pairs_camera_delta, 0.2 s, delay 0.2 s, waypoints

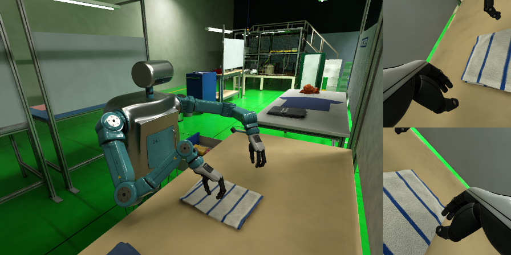R 90 267 834, 9 94 32, 88 7 -47, 25, tips 15 27 124, 21 67 126, 4 67 125. L 309 172 998, 3 94 34, -31 -31 90, 25, tips 15 -27 125, 21 -67 125, 4 -67 125. Base. Camera 1435, -3 -94 -34

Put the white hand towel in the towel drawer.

R: position x=-10 y=+5 z=+3 rotation rx=+1.7 ry=+1.4 rz=+3.9 grip=+1 thumb thumb_x=+0 thumb_y=+0 thumb_z=+0 index index_x=+0 index_y=+1 index_z=+0 | L: position x=+0 y=+0 z=+0 rotation rx=+0.0 ry=+0.3 rz=+0.1 grip=+1 thumb thumb_x=+0 thumb_y=+0 thumb_z=-1 index index_x=+0 index_y=-1 index_z=+0 middle middle_x=+0 middle_y=+1 middle_z=+0 | base forward=-1 left=+0 turn_left=+0.0
